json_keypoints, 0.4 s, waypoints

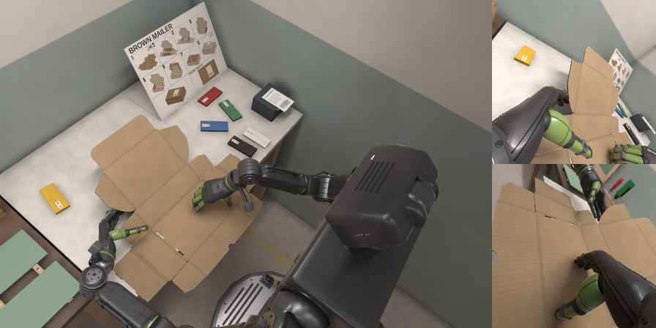R 416 -71 819, 3 -8 -100, 66 75 -4, 96, tips 17 -8 124, 21 104 124, 4 102 125, -13 105 122, -28 102 104. L 565 145 878, -11 -96 -27, -99 7 15, 96, tips 15 11 123, 20 -107 123, 4 -104 125, -12 -105 122, -28 -103 103. Base. Camera 123 365 1883, 24 -50 -83, -80 -59 13
{"right": {"points": [412.8, -61.5, 938.2, 378.2, -114.4, 820.9, 454.7, -27.4, 816.3], "thumb": [17.5, -8.5, 123.8], "index": [21.5, 104.2, 124.4], "middle": [4.5, 102.2, 125.0], "ring": [-12.5, 104.8, 121.9], "little": [-28.1, 101.9, 103.7]}, "left": {"points": [578.5, 259.8, 910.3, 507.7, 149.4, 886.7, 622.0, 140.8, 869.1], "thumb": [15.1, 10.7, 123.5], "index": [19.7, -107.1, 123.4], "middle": [4.0, -104.3, 125.4], "ring": [-12.5, -104.6, 121.7], "little": [-27.8, -103.3, 102.8]}, "base": [0.0, 0.0, 0.000]}

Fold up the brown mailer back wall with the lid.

{"right": {"points": [422.9, -67.0, 930.0, 399.5, -131.7, 815.9, 452.6, -29.2, 805.7], "thumb": [15.9, -9.7, 123.7], "index": [21.7, 104.4, 124.5], "middle": [3.4, 99.7, 126.8], "ring": [-12.5, 104.4, 122.0], "little": [-28.4, 103.3, 102.8]}, "left": {"points": [555.9, 254.2, 943.5, 477.9, 151.6, 909.6, 591.9, 135.3, 895.3], "thumb": [15.2, 10.8, 123.7], "index": [23.0, -103.6, 124.8], "middle": [4.1, -104.1, 125.1], "ring": [-12.4, -104.8, 121.7], "little": [-28.4, -102.8, 103.0]}, "base": [-0.1, 0.0, 0.000]}
